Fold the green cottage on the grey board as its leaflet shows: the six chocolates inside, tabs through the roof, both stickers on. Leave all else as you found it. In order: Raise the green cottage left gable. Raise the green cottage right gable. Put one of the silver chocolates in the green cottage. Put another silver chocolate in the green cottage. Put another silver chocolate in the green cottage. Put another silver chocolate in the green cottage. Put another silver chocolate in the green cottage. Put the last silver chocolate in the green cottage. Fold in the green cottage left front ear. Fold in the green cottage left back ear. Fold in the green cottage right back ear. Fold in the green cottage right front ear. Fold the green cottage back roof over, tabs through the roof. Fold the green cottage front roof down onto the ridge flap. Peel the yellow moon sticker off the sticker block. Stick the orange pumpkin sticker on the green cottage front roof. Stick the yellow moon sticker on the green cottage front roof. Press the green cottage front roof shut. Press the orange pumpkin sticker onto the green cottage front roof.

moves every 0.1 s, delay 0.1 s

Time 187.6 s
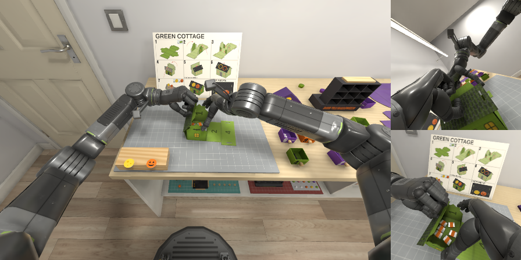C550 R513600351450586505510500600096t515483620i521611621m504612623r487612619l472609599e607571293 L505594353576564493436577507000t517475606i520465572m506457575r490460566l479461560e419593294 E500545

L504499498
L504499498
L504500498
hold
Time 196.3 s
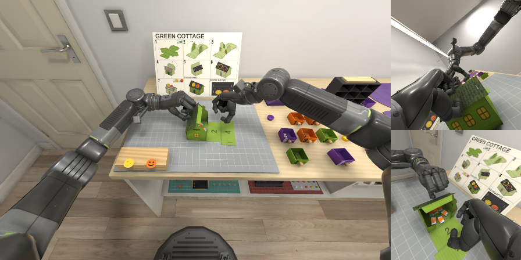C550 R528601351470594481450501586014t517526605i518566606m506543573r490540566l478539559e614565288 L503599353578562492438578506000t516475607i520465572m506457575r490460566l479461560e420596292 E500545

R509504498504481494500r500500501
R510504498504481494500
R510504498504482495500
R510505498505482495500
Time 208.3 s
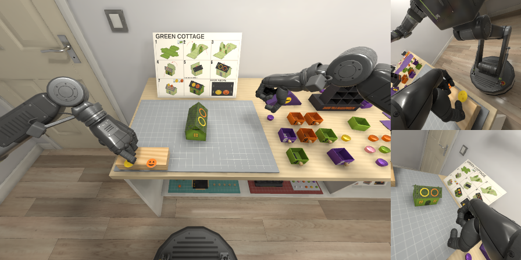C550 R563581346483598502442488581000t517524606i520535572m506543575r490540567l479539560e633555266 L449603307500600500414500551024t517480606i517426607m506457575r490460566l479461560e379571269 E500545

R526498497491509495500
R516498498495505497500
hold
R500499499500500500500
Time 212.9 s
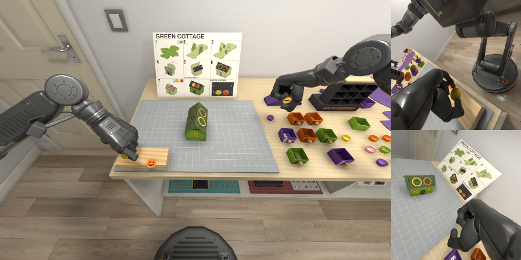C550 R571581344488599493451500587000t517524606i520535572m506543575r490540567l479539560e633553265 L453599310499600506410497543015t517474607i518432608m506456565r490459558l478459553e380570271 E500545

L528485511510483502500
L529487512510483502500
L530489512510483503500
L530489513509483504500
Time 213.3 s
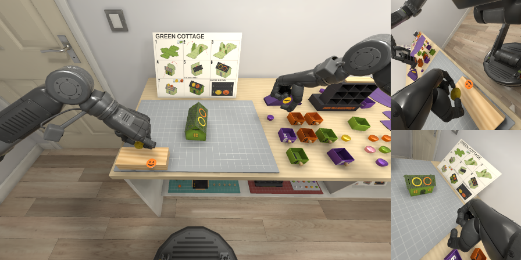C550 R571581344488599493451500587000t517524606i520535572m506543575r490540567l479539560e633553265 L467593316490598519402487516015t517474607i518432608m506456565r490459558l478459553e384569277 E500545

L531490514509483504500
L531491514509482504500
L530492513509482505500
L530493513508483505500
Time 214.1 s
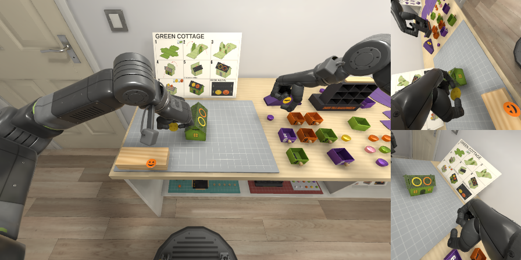C550 R571581344488599493451500587000t517524606i520535572m506543575r490540567l479539560e633553265 L490588328465589528409475466015t517474607i518432608m506456565r490459558l478459553e411562301 E500545

L528497514506483507500
L528498515506482507500e548484518
L527500515506482507500
L527501515505483508500e549481511
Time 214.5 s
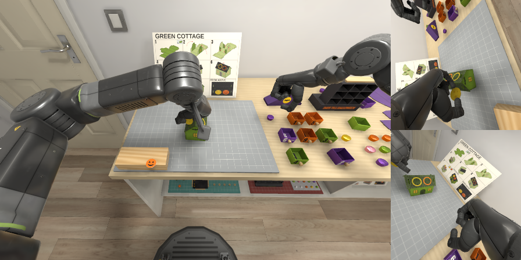C550 R571581344488599493451500587000t517524606i520535572m506543575r490540567l479539560e633552265 L501587335449582524424470442015t517474607i518432608m506456565r490459558l478459553e430556309 E500545

L526503515504483508500e548475507
L525504516504483508500e548468503
L522507515504483507500e547471499
L518510515504483507500e546484497
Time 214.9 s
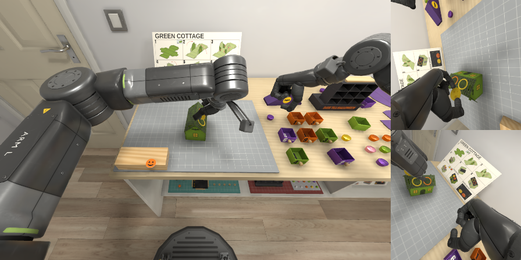C550 R571581344488599493451500587000t517524606i520535572m506543575r490540567l479539560e633552265 L511589341435575514444465424015t517474607i518432608m506456565r490459558l478459553e450545310 E500545

L510517513503488505500e531498497
L502522511502493503500e516510499
L497515506
L497507501
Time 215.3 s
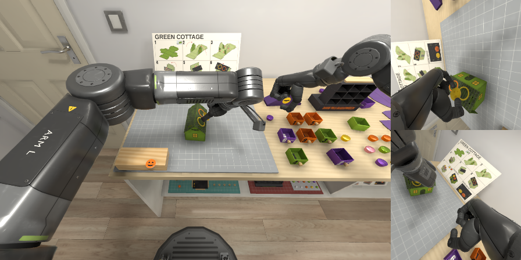C550 R571581344488599493451500587000t517524606i520535572m506543575r490540567l479539560e633553265 L513597345429570507457465417015t517474607i518432608m506456565r490459558l478459553e459546310 E500545

hold
hold
hold
L497502499
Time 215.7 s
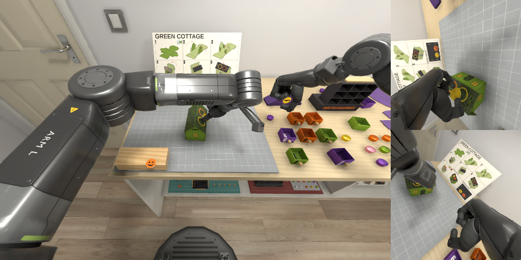C550 R571581344488599493451500587000t517524606i520535572m506543575r490540567l479539560e633552265 L513597346430571507456465417015t517474607i518432608m506456565r490459558l478459553e458546310 E500545

L494505499t501496498i500504499m500500499r500499499
L492507499
L493508498
L494508498
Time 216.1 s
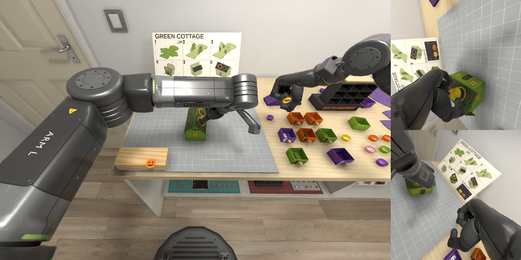C550 R571581344488599493451500587000t517524606i520535572m506543575r490540567l479539560e633553265 L511600345430571507456465417015t518474606i517432608m506456564r490458558l479459553e456548310 E500545

L495507499
L497505499
L498504499
L499503499
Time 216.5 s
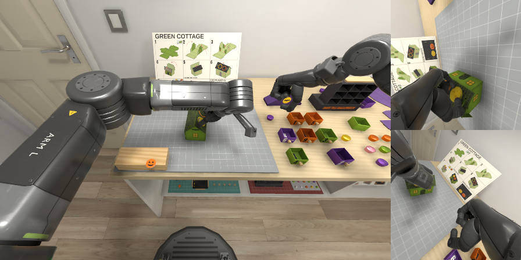C550 R571581344488599493451500587000t517524606i520535572m506543575r490540567l479539560e633553265 L510602345430571507456465417015t517474606i517432608m506456564r490458558l479459553e455550311 E500545

L499503499
hold
L498503499
hold
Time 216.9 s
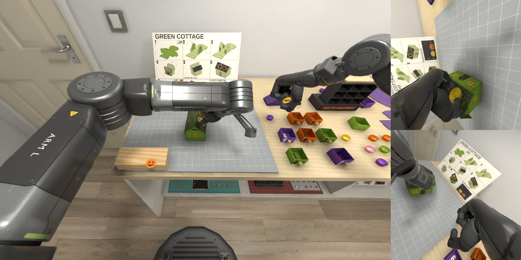C550 R571581344488599493451500587000t517524606i520535572m506543575r490540567l479539560e633553265 L510603346430571507456465417015t516474606i517432608m506456564r490458558l479459553e455550311 E500545

hold
Lt502497499i501504498
Lt500499500i500501500
Lt500501500i500499500
Lt500502500
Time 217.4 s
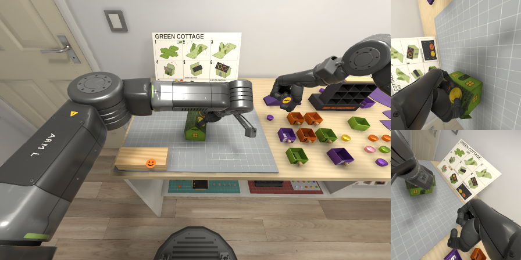C550 R571581344488599493451500587000t517524606i520535572m506543575r490540567l479539560e633553265 L510603346430571507456465417015t515474606i517432608m506456564r490458558l479459553e455550311 E500545

Lt501503500i500497500
Lt501503500i500496500
Lt500505501i499494501
hold
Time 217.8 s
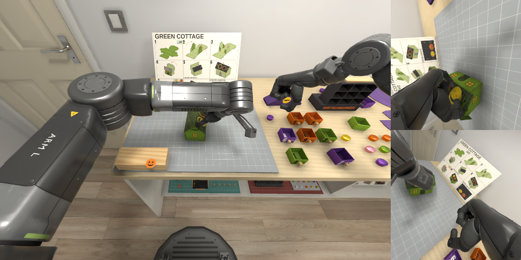C550 R571581344488599493451500587000t517524606i520535572m506543575r490540567l479539560e633553265 L510603346430571507456465417018t515476605i517430607m506456564r490458558l479459553e455550311 E500545

Lt501504501i499495501
Lt501503500
hold
L498499499t502501501i500499500m500501510r500502509l500502507
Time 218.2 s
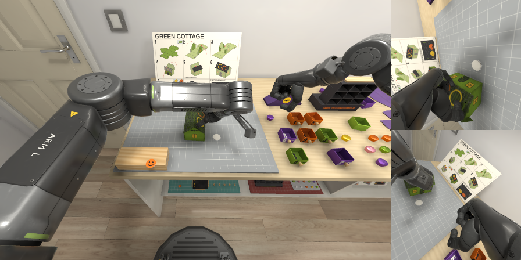C550 R571581344488599493451500587000t517524606i520535572m506543575r490540567l479539560e633552265 L510603346430571507456465417025t515480606i516426608m506456564r490458558l479459553e455550310 E500545

L499497499t502499500i500503499r500502508
L500495498t502496500i501505499m500500506r500501505l500501504
L502494498t501494499i501507498m500500497r500500497l501499498
L502495499t501494499m500500497r500500497
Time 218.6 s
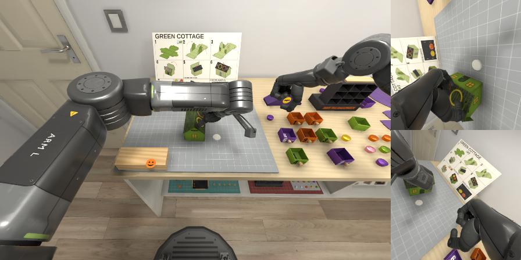C550 R571581344488599493451500587000t517524606i520535572m506543575r490540567l479539560e633552265 L510602345430571507456465417020t516478606i517429607m506456573r490460565l478461558e456550310 E500545

Lt500502501i499497501m500500503r500500502l500500502
L499498499t500504501r500500502l500500502
Lr500500502
Lr500500502l501500501
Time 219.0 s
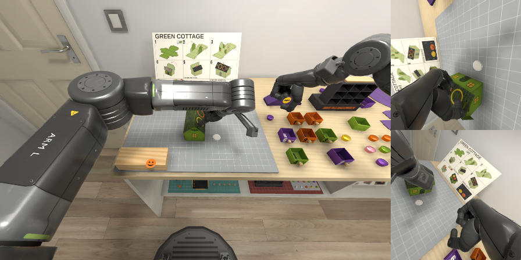C550 R571581344488599493451500587000t517524606i520535572m506543575r490540567l479539560e633553265 L511602345430571507456465417021t517478606i517428608m506457574r490460564l478461558e456549310 E500545

hold
L500499499t500497500i500503500
L502497499t501492500i501508500
L503495499i501504500
L499496500500498500500t500498499i500502499m500500499r500500499l500500499
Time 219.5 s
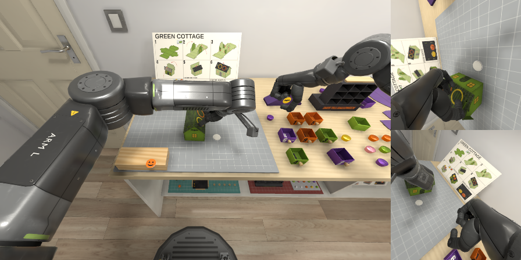C550 R571581344488599493451500587000t517524606i520535572m506543575r490540567l479539560e633553265 L511601345430571507456465417015t517475607i517432608m506456574r490460566l479461559e457549310 E500545

L494498500500496500500t499503500i500502500m500500499r500499500l500501500
Lt500498500i500505500m500501500r500499500
L496499499t500498500m500500501r500500501l500500501
Lt501496500i501505500
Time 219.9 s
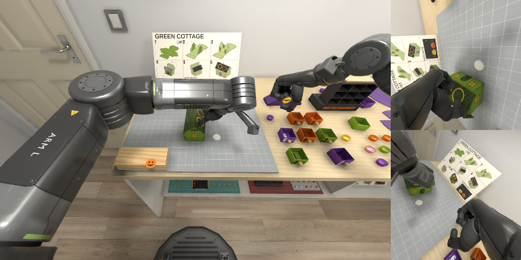C550 R571581344488599493451500587000t517524606i520535572m506543575r490540567l479539560e633553265 L510601345429571505459465416010t517472607i518436608m506457574r490459566l479461559e456549310 E500545

Lt500497500
L497500499t500497500i500502500
L496501499t500497500
L496503499t500500499i500502499m500500499r500500499
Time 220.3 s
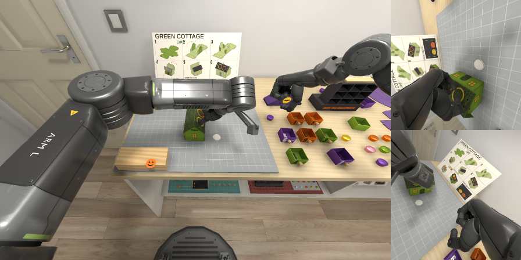C550 R571581344488599493451500587000t517524606i520535572m506543575r490540567l479539560e633553265 L509601345429571505459465416006t517469606i518439608m506457575r490460567l479461560e456549310 E500545

L498504499t501498498i501504498m500500498r500500498l500500498
L499504499t500501500i500501500m500500499r500500499l501500500
Lt500498500i500501500l500500499
L499501499t500500501i500497501m500500501r500500501l500500501
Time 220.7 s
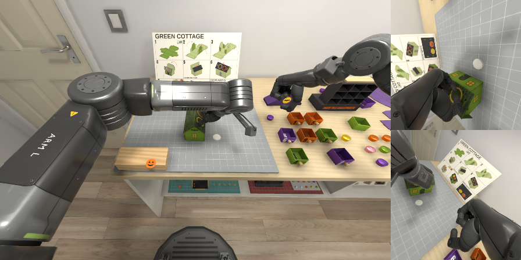C550 R571581344488599493451500587000t517524606i520535572m506543575r490540567l479539560e633553265 L509603345429571505459465416004t518468605i518441607m506457573r490460565l479461559e455550310 E500545

L499500499i500498501
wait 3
Li499500500
L498499499
hold
hold
Li500499500
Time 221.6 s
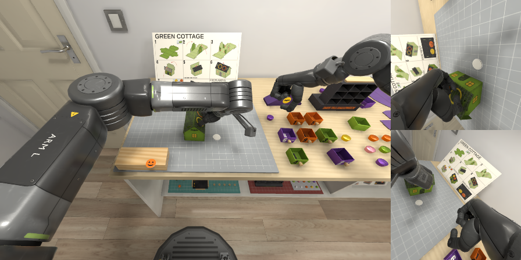C550 R571581344488599493451500587000t517524606i520535572m506543575r490540567l479539560e633553265 L509603345429571505459465416004t518467607i518439608m506457574r490460566l478461560e455550311 E500545

Lt500499501
hold
L500497499t500506502i499494500
L501493499t499513500i499489500
L504490499t499514500i499488500
L508488498i499492500
L507485497500501499500t499503499
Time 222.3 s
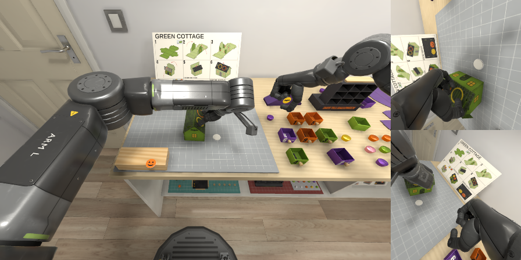C550 R571581344488599493451500587000t517524606i520535572m506543575r490540567l479539560e633553265 L510600345429571505459465416022t517479607i517428608m506457574r490460566l478461560e457549310 E500545

L502482494500505497500e495488500
L495483491499509495500
L488486488498513493500
L484489485496515492500
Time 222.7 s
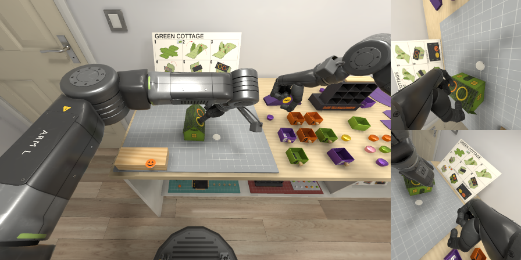C550 R571581344487599493451500587000t517524606i520535572m506543575r490540567l479539560e633552265 L510594343435575512447467422024t516481606i516426608m506457574r490460566l478461560e450545310 E500545

L482491483496516491500
L481494483496516491500
L480496483496516491500
L479497483495516492500
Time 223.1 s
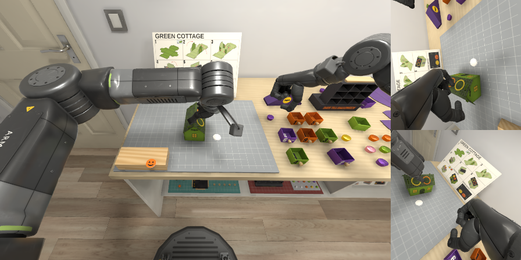C550 R571581344488599493451500587000t517524606i520535572m506543575r490540567l479539560e633552265 L504592337447582520429470436024t516481606i516426608m506457574r490460566l478461560e432547309 E500545

L478497482495516492500
L478498482494516492500
L477499482494516492500
L477501482493516492500
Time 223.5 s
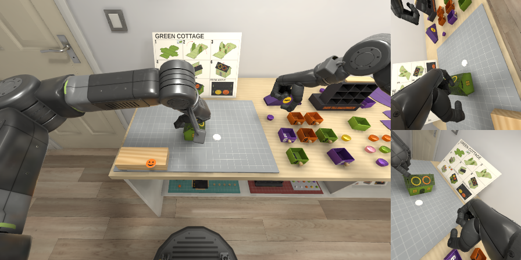C550 R571581344487599493451500587000t517524606i520535572m506543575r490540567l479539560e633553265 L497591330462589525414475456024t516481606i516426608m506457574r490460566l478461560e414551303 E500545

L476501482493516492500e460509478
L476502482492515492500
L476502482492515493500
L476504482492516493500
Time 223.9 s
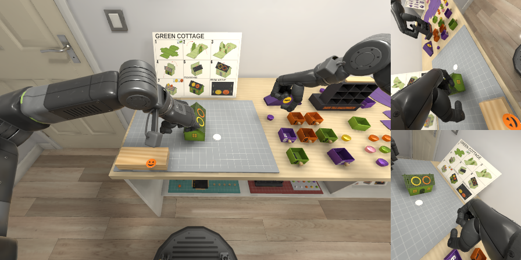C550 R571581344487599493451500587000t517524606i520535572m506543575r490540567l479539560e633553265 L488592323478595523404482479024t516481606i516426608m506457574r490460566l478461560e398555294 E500545

L475504483492516493500
L475505483491515494500
L475506482490515494500
L475508482490516495500
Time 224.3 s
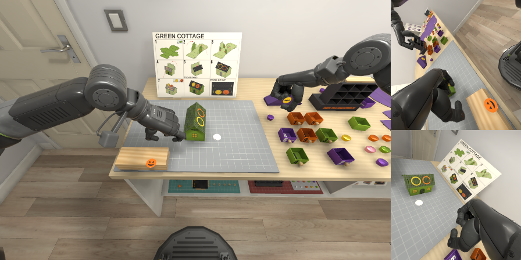C550 R571581344488599493451500587000t517524606i520535572m506543575r490540567l479539560e633553265 L479594316491598515401490503024t516481606i516426608m506457574r490460566l478461560e388560284 E500545

L476510483490515495500
L478513484491513496500
L481518485493510498500
L486516489496506499500
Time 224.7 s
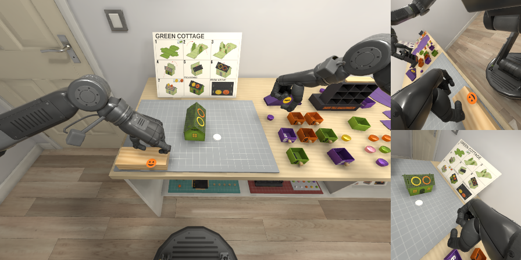C550 R571581344488599493451500587000t517524606i520535572m506543575r490540567l479539560e633553265 L470599309499600503403499523024t516481606i516426608m506457574r490460566l478461560e382564276 E500545

hold
L498501498
hold
hold
hold
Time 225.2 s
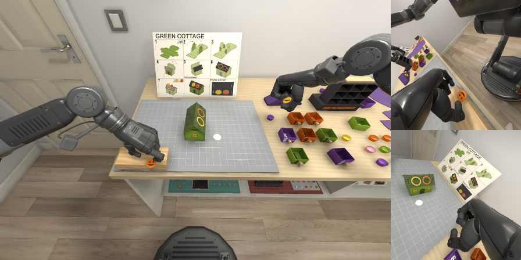C550 R571581344488599493451500587000t517524606i520535572m506543575r490540567l479539560e633553265 L467603307500600500404500526024t516481606i516426608m506457574r490460566l478461560e381565275 E500545

L500506500
L501512500
L501516500
L501516499e500503499
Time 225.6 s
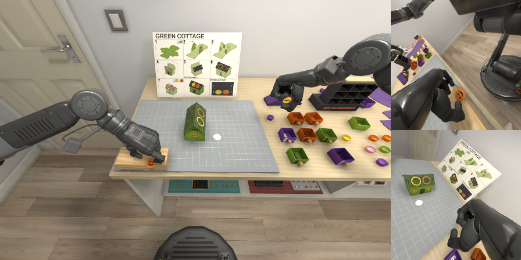C550 R571581344488599493451500587000t517524606i520535572m506543575r490540567l479539560e633553265 L468607307500600500404500526024t516481606i516426608m506457574r490460566l478461560e381566275 E500545

L500515499
L500512499
L500507499
hold
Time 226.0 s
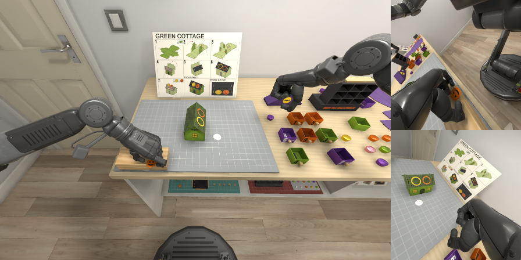C550 R571581344488599493451500587000t517524606i520535572m506543575r490540567l479539560e633553265 L468612307500600500404500526024t516481606i516426608m506457574r490460566l478461560e381568274 E500545

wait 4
L500499500
hold
hold
hold
Lt501496500i501505500
hold
Li501505500
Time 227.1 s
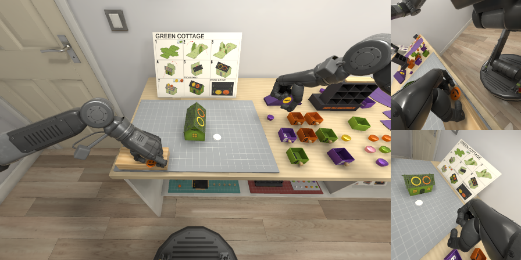C550 R571581344488599493451500587000t517524606i520535572m506543575r490540567l479539560e633553265 L468613307500600500404500526020t517478606i517429608m506457574r490460566l478461560e382568274 E500545

Li500505500
Lt500497500i500505500
Li499500500
Lt500497500i500499500
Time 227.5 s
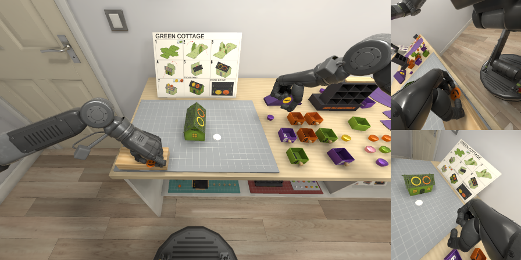C550 R571581344488599493451500587000t517524606i520535572m506543575r490540567l479539560e633553265 L468612307500600500404500526016t517475606i517432608m506457574r490460566l478461560e382568274 E500545

Lt500501500i500501500
Lt500499499i501505498m500500499r500500499l501500499
Lt500498499i501506498m500500497r500500497l501500497
L500499499500501500500
L499499499t500497499m500500497r500500497
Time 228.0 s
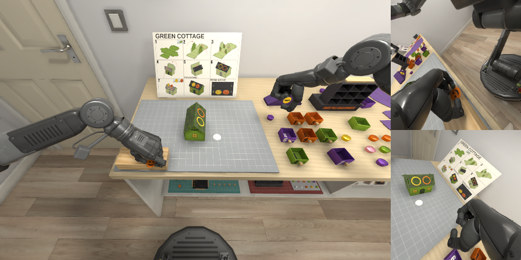C550 R571581344488599493451500587000t517524606i520535572m506543575r490540567l479539560e633553265 L468612307500600500404500526015t517475606i517433608m506457572r490460564l479461558e382568275 E500545

L499498499m500500497r500500497l501500497
L499497499m500500497
L499496499m500500497r500500497
L500495499m500500497r500500497l500499498
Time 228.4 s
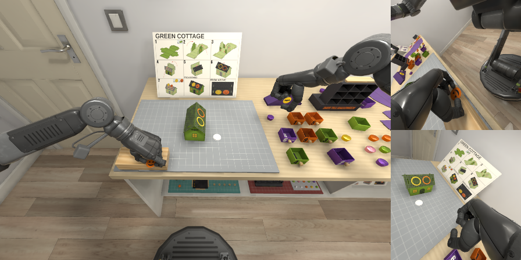C550 R571581344488599493451500587000t517524606i520535572m506543575r490540567l479539560e633553265 L468612307500600500404500527015t517475607i517433608m506457569r490460561l479461555e382567275 E500545

L500492499
L500488499m500499498r500499498
L500484499
L500481499m500499498l500499499
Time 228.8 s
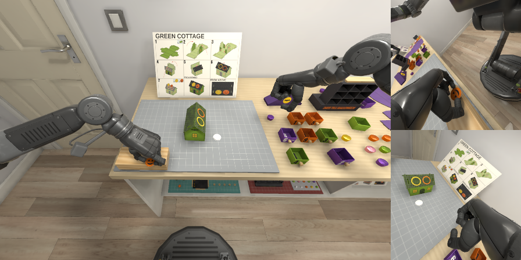C550 R571581344488599493451500587000t517524606i520535572m506543575r490540567l479539560e633553265 L468608307500600500404500527015t517475607i517433608m506456566r491460559l479460553e382566275 E500545

L500484499
Lr499499499
L499497499
hold
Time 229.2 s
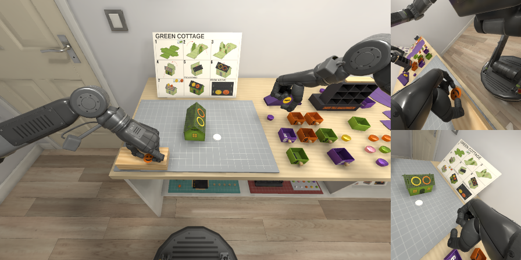C550 R571581344488599493451500587000t517524606i520535572m506543575r490540567l479539560e633553265 L468604307500600500404500527015t517475607i517433608m506455564r490459558l479459552e382565275 E500545

hold
L504491503502496500500
L509483506504492500500
L514480510507487501500
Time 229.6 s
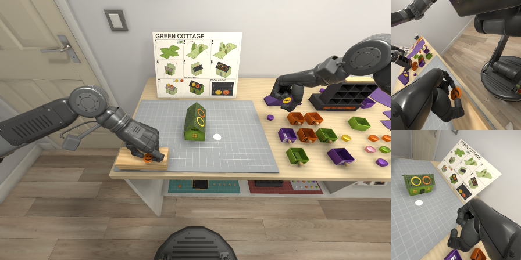C550 R571581344488599493451500587000t517524606i520535572m506543575r490540567l479539560e633553265 L469601308500600502403499524015t517475607i517433608m506455564r490458558l479459552e382564276 E500545

L517483513509484502500
L520486515510483502500
L521487516510483502500e512488516
L521488517509482503500
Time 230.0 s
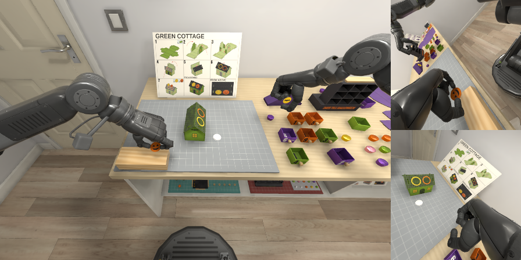C550 R571581344488599493451500587000t517524606i520535572m506543575r490540567l479539560e633552265 L476595315495599514400495502015t517475607i517433608m506455564r490459558l479459552e386560282 E500545

L522489518509482503500
L523491518509482504500
L523491519509482505500
L523492519509482505500
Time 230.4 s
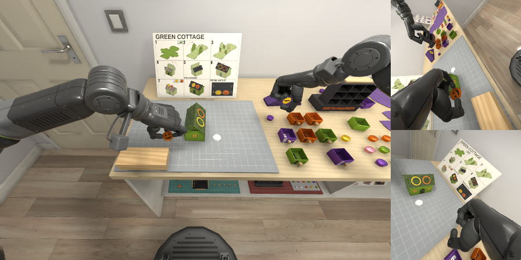C550 R571581345488599493451500587000t517524606i520535572m506543575r490540567l479539560e633553265 L485591323485596523403491475015t517475607i517433608m506455564r490458558l479459552e396556292 E500545

L522493519508482505500
L522494519508482506500
L522494519507482506500
L522495519507482507500
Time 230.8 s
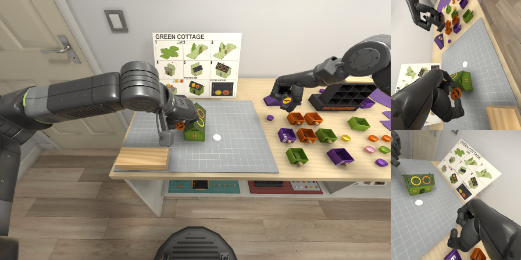C550 R571581345488599493451500587000t517524606i520535572m506543575r490540567l479539560e633553265 L494589331471592528414488451015t517475607i517433608m506455564r490458558l479459552e412551302 E500545

L521497519507482507500
L521497520506482507500
L520498520506482507500
L520499521505482508500e549487509
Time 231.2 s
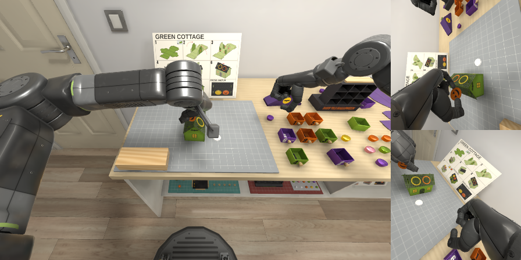C550 R571581344488599493451500587000t517524606i520535572m506543575r490540567l479539560e633553265 L502588340455586525431485429015t517475607i517433608m506455564r490458558l479459552e431547309 E500545

L519501521505482509500e550489506
L518502521504482509500
L517504520504482508500
L515507521503483508500
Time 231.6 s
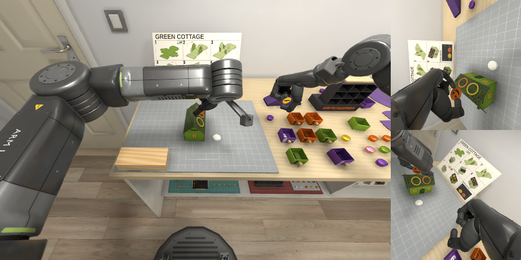C550 R571581344488599493451500587000t517524606i520535572m506543575r490540567l479539560e633553265 L510588348440578516454482413015t517475607i517433608m506455564r490458558l479459552e451544310 E500545

L512511520503484508500
L504518517502488506500
L497523513501493503500
L494517507
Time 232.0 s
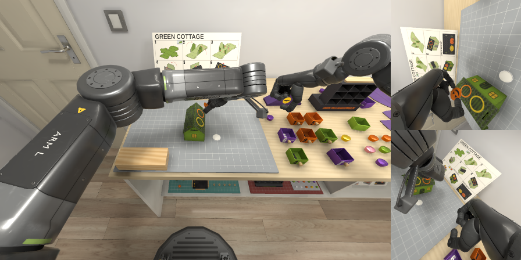C550 R571581344488599493451500587000t517524606i520535572m506543575r490540567l479539560e632553265 L513594356430571505475482405015t517475607i517433608m506455564r490458558l479459552e465548309 E500545

L497506501501500500500
hold
hold
hold
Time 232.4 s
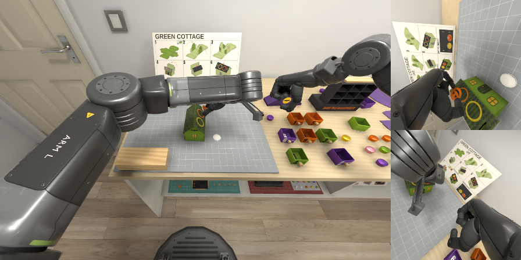C550 R571581344488599493451500587000t517524606i520535572m506543575r490540567l479539560e633553265 L513597357430571505476482405015t517475607i517433608m506455564r490458558l479459552e465549309 E500545

L496502499
L493506499
L492508499
L493508499
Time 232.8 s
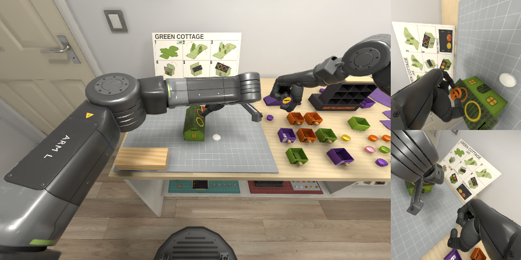C550 R571581344488599493451500587000t517524606i520535572m506543575r490540567l479539560e633553265 L511599357430571505475482405015t517475607i517433608m506455564r490458558l479459552e463551309 E500545

L494507499
L496507499
L497505499
L498503499
